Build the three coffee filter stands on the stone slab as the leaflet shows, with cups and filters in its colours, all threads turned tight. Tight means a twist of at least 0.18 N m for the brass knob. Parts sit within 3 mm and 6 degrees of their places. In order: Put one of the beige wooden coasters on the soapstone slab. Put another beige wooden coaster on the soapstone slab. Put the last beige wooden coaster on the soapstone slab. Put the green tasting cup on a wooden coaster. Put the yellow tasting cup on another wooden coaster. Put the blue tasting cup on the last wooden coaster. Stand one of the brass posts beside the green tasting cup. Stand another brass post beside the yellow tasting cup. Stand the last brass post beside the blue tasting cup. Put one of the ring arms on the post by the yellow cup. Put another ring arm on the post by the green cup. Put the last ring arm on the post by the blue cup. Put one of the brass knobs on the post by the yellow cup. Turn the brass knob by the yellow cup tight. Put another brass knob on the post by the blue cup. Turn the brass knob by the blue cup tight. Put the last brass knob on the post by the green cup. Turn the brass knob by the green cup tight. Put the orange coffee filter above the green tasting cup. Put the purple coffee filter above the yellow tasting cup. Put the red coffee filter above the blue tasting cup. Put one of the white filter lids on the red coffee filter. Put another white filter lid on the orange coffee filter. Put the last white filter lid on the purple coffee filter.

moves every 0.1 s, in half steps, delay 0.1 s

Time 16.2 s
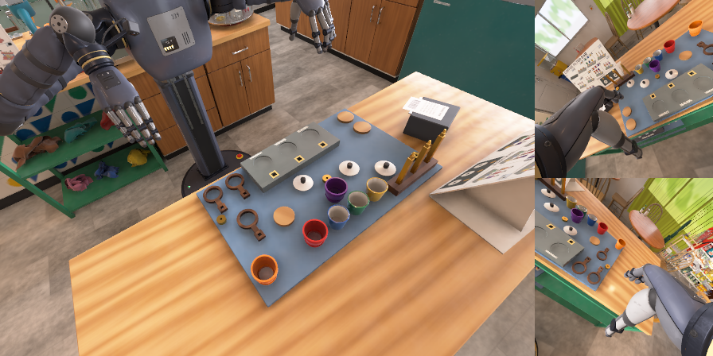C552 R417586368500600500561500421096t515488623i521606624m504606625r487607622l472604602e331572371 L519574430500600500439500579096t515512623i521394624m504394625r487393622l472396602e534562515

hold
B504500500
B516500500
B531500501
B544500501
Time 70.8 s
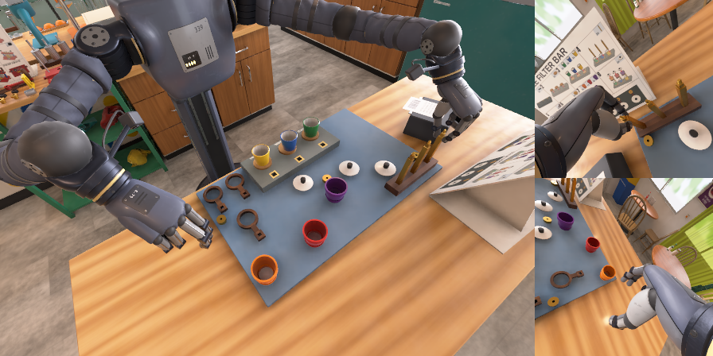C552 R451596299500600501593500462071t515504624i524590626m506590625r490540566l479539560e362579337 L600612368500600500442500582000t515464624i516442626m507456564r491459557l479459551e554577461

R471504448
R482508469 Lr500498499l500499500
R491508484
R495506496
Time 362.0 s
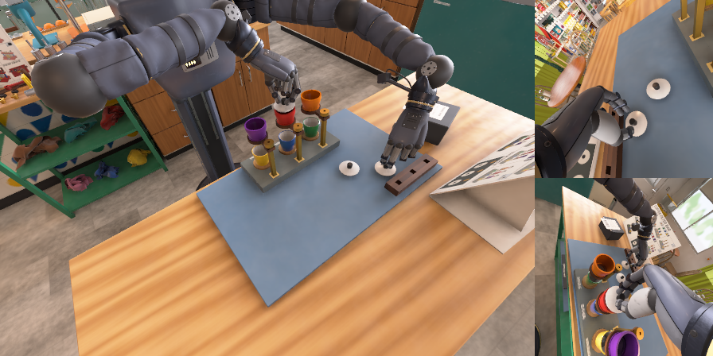C552 R501593393503600496599497487007t515535624i523557626m506557625r490543556l478542551e419543339 L572629367500600500553500585028t515475624i524432625m506432625r490460566l479461559e554568455

R502510499
hold
hold
hold
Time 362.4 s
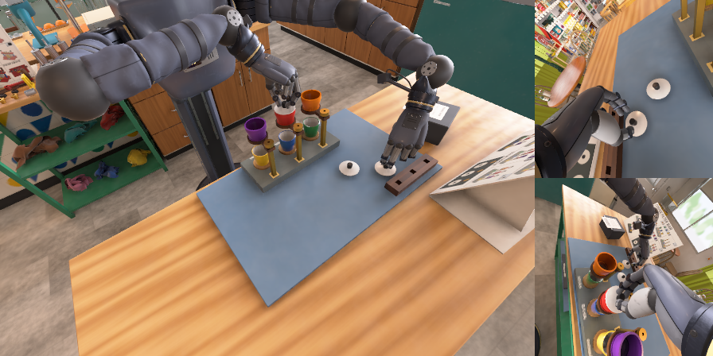C552 R501595393503600496599497487007t515535624i523557626m506557625r490543556l478542551e419544339 L572629367500600500553500585028t515475624i524432625m506432625r490460566l479461559e554568455

Rt501505499i499497499m500498499 L500514500
Rt500499500i500499500m500499500 L500530500
Rt500499500i500502500m500502500 L500532500
Rt500498500i500503500m500503500 L500524500t500497500i500503500m500504500
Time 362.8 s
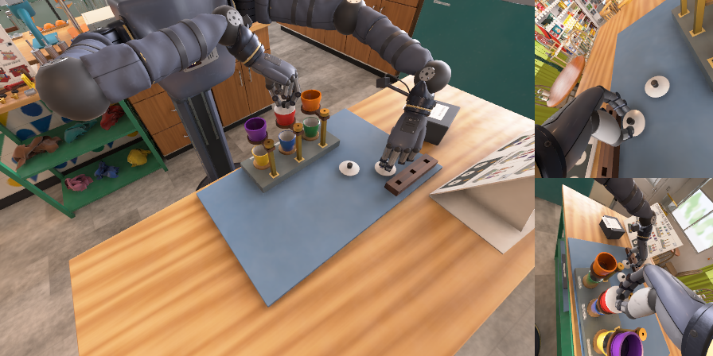C552 R501595393503600496599497487009t515534625i524558626m506558625r490543556l478542551e419544339 L572633367500600500553500585028t515475624i524432625m506432625r490460566l479461559e554570455

Rt500497500i500504500m500504500 L500514500t500496500i500504500
R498496501t500492500i500509500m500508500r500499502l500499501 L498508501i500504500m500504500
R498474501m500508500r500497503l500500503 Lt500496500i500504500m500505500
R495452496t500498500i500502500m500503500r500498506l500499503 Lt500497500i500504500
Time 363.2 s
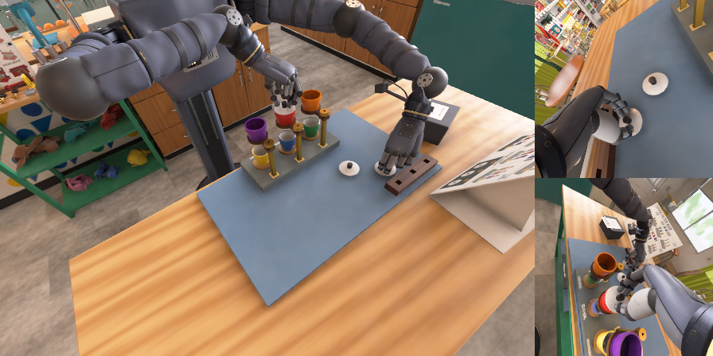C552 R501594393503600496599497487021t515528625i524565626m506564625r490542557l478541552e419544339 L572636367500600500554500584021t515471624i524436625m506436625r490460566l479461559e553572454

R476438474500502500500t500493500i500507500m500508500r500499504l501498506e460466495 L501500502t500497500i500504500m500505500
R455438452501506502500t500488500i500512500m500512500e429468485 Lt500497500i500505500m500505500
R434458431503508501500m500512500r500500502l500500503 Lt500497500i500505500m500505500
R422486418503510501500r500500502l500500502 Lt500496500i500505500m500505500
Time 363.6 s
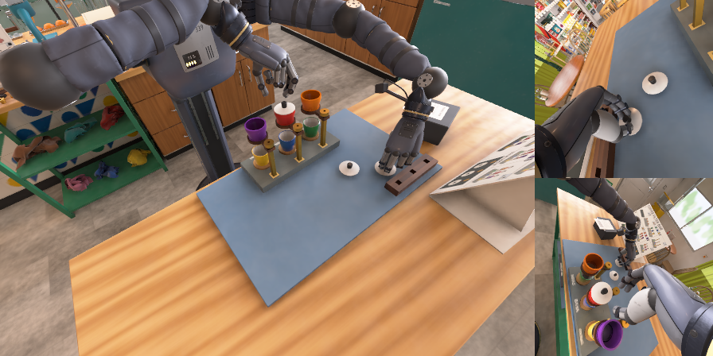C552 R495581385503600496599497484041t515519625i524575626m506575625r490541562l478539557e411538338 L572636367500600500553500585012t515468624i524441625m506442625r490460566l479461559e553572454

R417500413503512501500r500500502 Lt500501500i500505500m499500500
R419502412501512502500r500500502 Lt500497499i500501499m500501499
R420500414501510502500r500500502l501500501e384520501 L500500500t500492498i499502499m500503498r500499499l500500499
R418500415502510503500r500500502e384518510 Lt501490497m500504498r500500497l501500497
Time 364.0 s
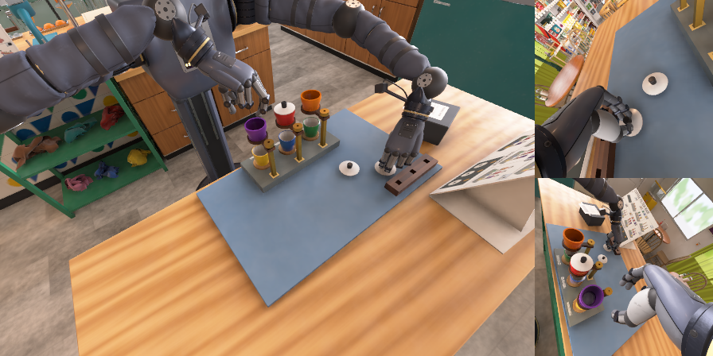C552 R477581366502600497597497476050t515514625i524579626m506579625r490540564l478539559e386543333 L572636367500600500553500585010t515468624i524444625m506443625r490460565l479461559e553572454

R418498415504510503500 Li499503499
R420500414503512501500 Li499504498m500505498r500500497
R424508417501512502500 Lt500493498r500500497l500500498
R427520424501510502500 Ll500500498
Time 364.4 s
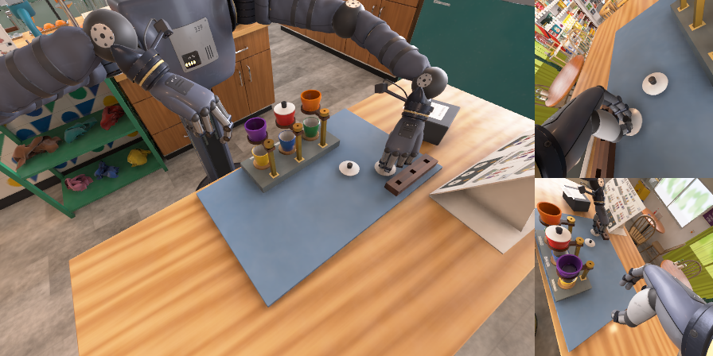C552 R460581347502600499595498468050t515514625i524579626m506579625r490540566l479539560e361548336 L572636367500600500553500585008t516466624i524443625m507444625r491460562l479461556e553572454

R440536437501508502500 Lr500500497l500500498
R454548450501506502500 Lr499500497l500499498
R470552466
R482548480499502503500
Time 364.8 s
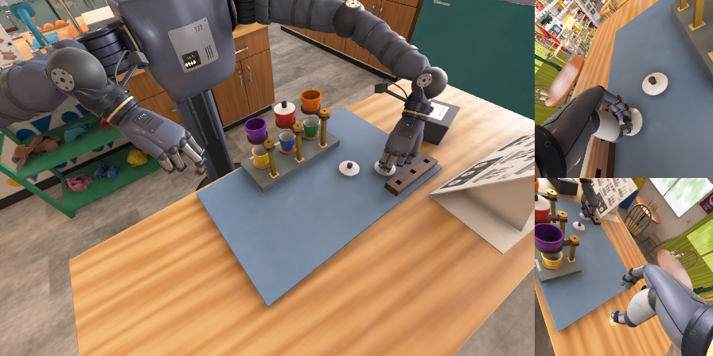C552 R448589334500600500593500463050t515514625i524579626m506579625r490540566l479539560e347555342 L572636367500600500553500585008t515467624i524443625m507444625r490460559l479460553e553572454

R493536492498502501500 Lt501492498r500499499l500499498
R497524499 Lt501491498m499505498
R498514501 Lr500499499
R500506500 Li499504499r500499499l500499499
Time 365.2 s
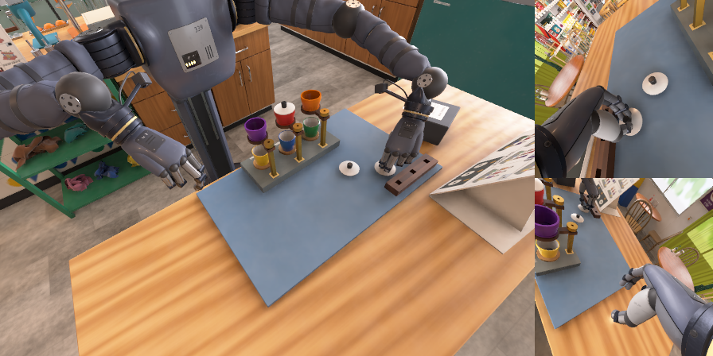C552 R446596333500600500593500462050t515514625i524579626m506579625r490540566l479539560e344558344 L572636367500600500553500585008t516466624i524443625m506444625r490459557l478459552e553572454

hold
Lt500491497i499505499r500499499
Lr500498499
Lt500490497
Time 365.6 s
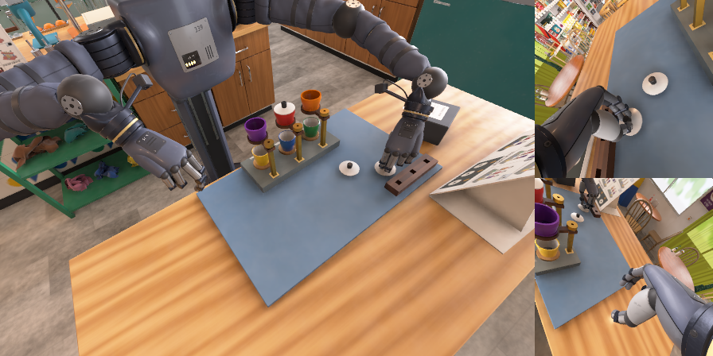C552 R446597333500600500593500462050t515514625i524579626m506579625r490540566l479539560e343558344 L572636367500600500553500585008t516466624i523443625m506444625r490458556l478458551e553572454

hold
L500496500
L500478500
L500452500
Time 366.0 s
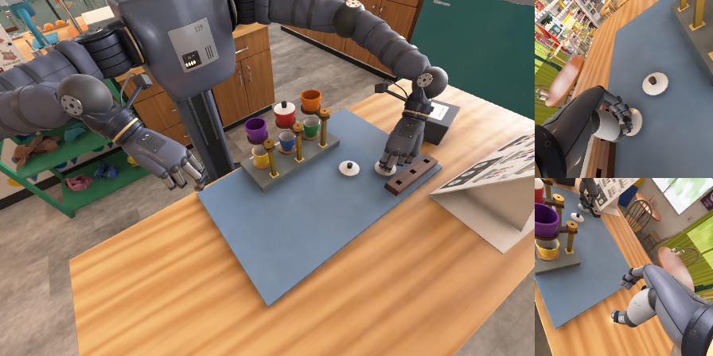C552 R446597333500600500593500462050t515514625i524579626m506579625r490540566l479539560e344558344 L572635367500600500553500585008t516466624i523443626m506444625r490457556l478458551e553572454

L498422501
L497400502e508448514
L495390503e509444516
L494390506500498500500e505444513
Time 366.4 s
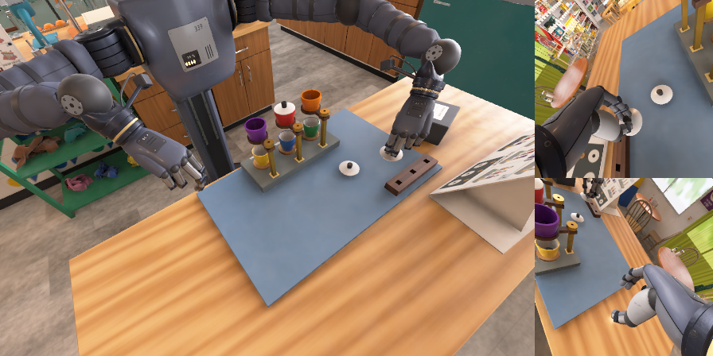C552 R446597333500600500593500462050t515514625i524579626m506579625r490540566l479539560e344557344 L572617367500600500553500585008t516466624i523443626m506444625r490457556l478458551e555564457

Re503496501 L491392508
L484392512500498500500
L463416528499496498500
L440446548499494498500
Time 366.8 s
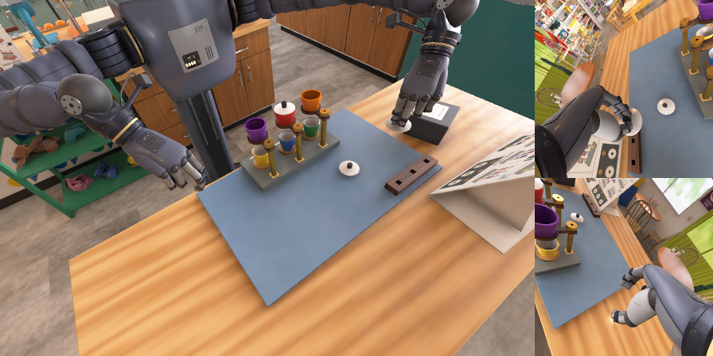C552 R446597333500600500593500462050t515514625i524579626m506579625r490540566l479539560e343557344 L569594369501600500552500586008t516466624i523443626m506444625r490457556l478458551e556552461

L424472561498494501500
L415488566498492501500
L411496566498492501500e503490588
L409496567497492499500
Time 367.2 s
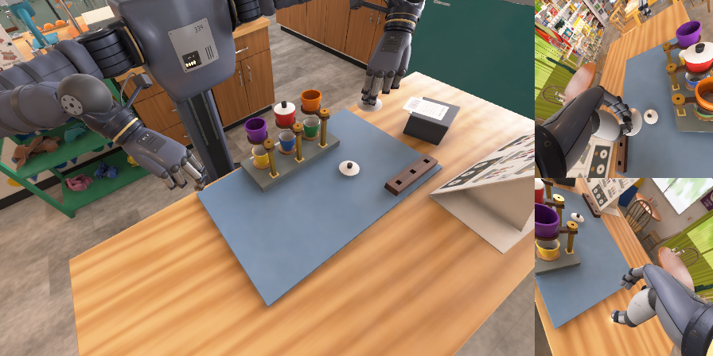C552 R446597333500600500593500462050t515514625i524579626m506579625r490540566l479539560e343557344 L552589382502600498547501588008t516466624i523443626m506444625r490457556l478458551e558549479

L409496567497492499500
L411498566500492500500
L418500562500492500500
L427504554498494501500e490498544
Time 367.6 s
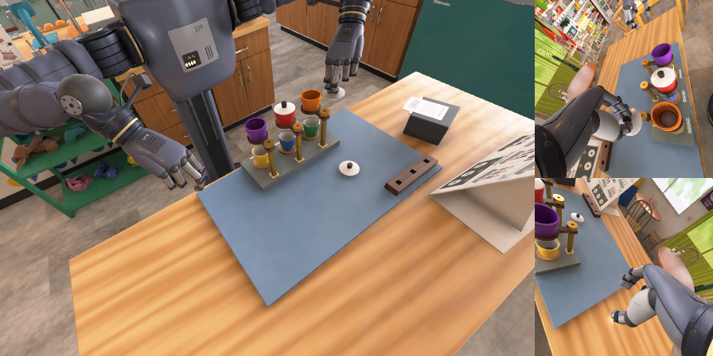C552 R446597333500600500593500462050t515514625i524579626m506579625r490540566l479539560e343557344 L532588397503600497541502591008t516466624i523443626m506444625r490457556l478458551e557548495

L444508543499496503500
L459512530501496502500
L478514517
L489512509
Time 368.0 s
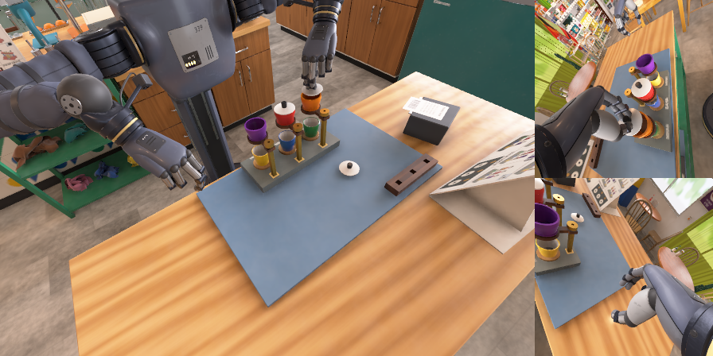C552 R446597333500600500593500462050t515514625i524579626m506579625r490540566l479539560e343557344 L521590405503600496538503593008t516466624i523443626m506444625r490457556l478458551e556549503

L497508502
hold
hold
L500500500
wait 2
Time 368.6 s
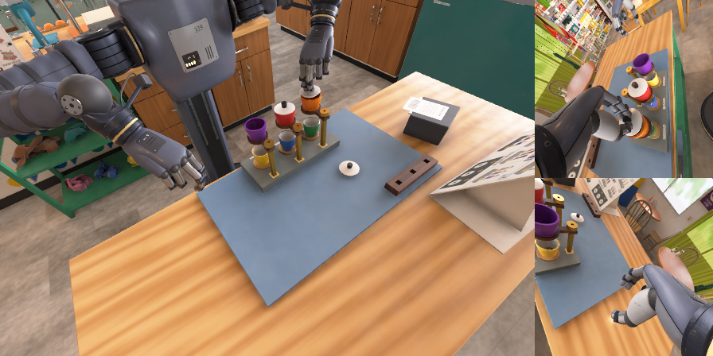C552 R446597333500600500593500462050t515514625i524579626m506579625r490540566l479539560e343557344 L520592405502600496538502593008t516466624i523443626m506444625r490457556l478458551e556549504

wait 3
L503508501
L505516502
L505514502
L503510501
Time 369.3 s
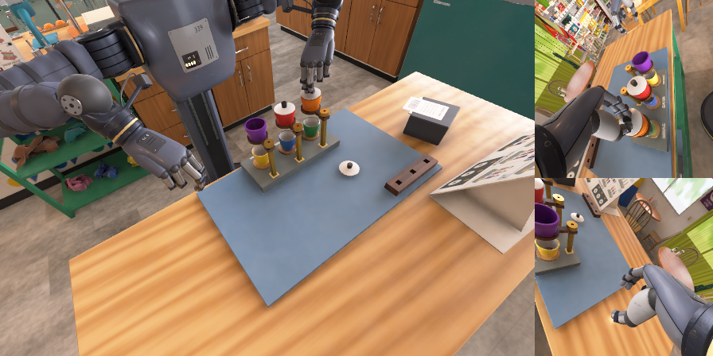C552 R446597333500600500593500462050t515514625i524579626m506579625r490540566l479539560e343557344 L521594406502600497538502593008t516466624i523443626m506444625r490457556l478458551e556550504

hold
hold
hold
Lt500495499i500503499m500503499
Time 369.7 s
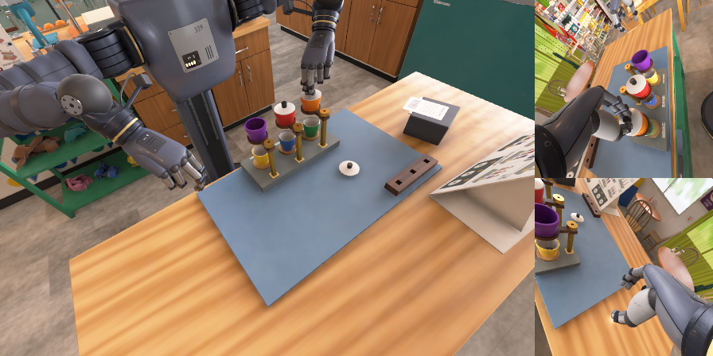C552 R446597333500600500593500462050t515514625i524579626m506579625r490540566l479539560e343557344 L521595406502600496538502593008t516466624i523443626m506444625r490457556l478458551e556551504

Lt500501500i500501500m500501500
Lt500501500i500498500m500498500
Lt500502500i500497500m500497500
Lt500503500i500495500m500496500
